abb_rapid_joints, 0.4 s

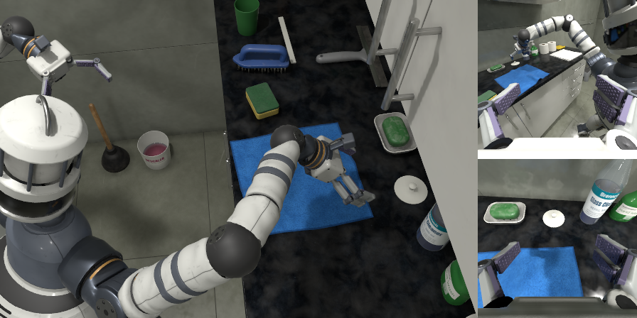R joints 167 35 27 87 86 64 82, 568 -425 1011, 51 -54 -67, -70 -71 5, 120. L joints 151 76 86 117 -11 -60 130, 286 119 1149, -4 -97 -25, -100 5 -3, 120. Torso joints 389. Camera -22 -597 1972, 40 36 -84, 64 -77 -3
T_ROB_R: MoveAbsJ [167.0,34.6,27.0,87.2,86.2,64.3,82.1], vmax, fine, tool0;
T_ROB_R: g_MoveTo 120.0;
T_ROB_L: MoveAbsJ [150.6,76.3,85.8,117.2,-11.1,-60.0,130.1], vmax, fine, tool0;
T_ROB_L: g_MoveTo 120.0;
Set_torso [389.4];

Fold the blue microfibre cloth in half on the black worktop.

T_ROB_R: MoveAbsJ [167.3,37.2,29.5,86.5,86.9,67.1,79.1], vmax, fine, tool0;
T_ROB_L: MoveAbsJ [150.8,76.3,86.0,117.1,-11.1,-60.1,130.3], vmax, fine, tool0;
Set_torso [388.3];
